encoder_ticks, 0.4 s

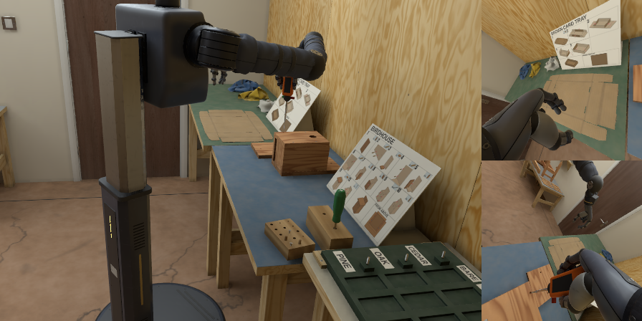R joints 79 13 -70 58 100 -73 -59, 622 17 347, 8 2 -100, -12 99 1, 33, tips -4 19 122, 21 64 124, 6 71 124, -12 77 121, -28 68 109. L joints 76 66 -84 89 60 -59 46, 601 434 286, -6 0 -100, -96 -27 6, 40, tips 15 -19 124, 24 -74 125, 7 -75 126, -10 -40 66, -22 -39 59. Torso joints 859. Base. Camera -650 -1113 723, 63 68 -39, 75 -66 6
2945,2196,1247,2710,3190,1214,1380,33,-4,19,122,21,64,124,6,71,124,-12,77,121,-28,68,109,2915,2803,1093,3059,2733,1379,2576,40,15,-19,124,24,-74,125,7,-75,126,-10,-40,66,-22,-39,59,859,0,0,2048

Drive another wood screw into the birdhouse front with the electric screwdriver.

2928,2198,1245,2713,3181,1227,1372,18,5,56,111,21,49,119,5,61,121,-12,72,121,-28,68,109,2915,2804,1093,3061,2733,1379,2576,40,15,-19,124,24,-74,125,7,-75,126,-10,-41,66,-22,-39,59,859,0,0,2048
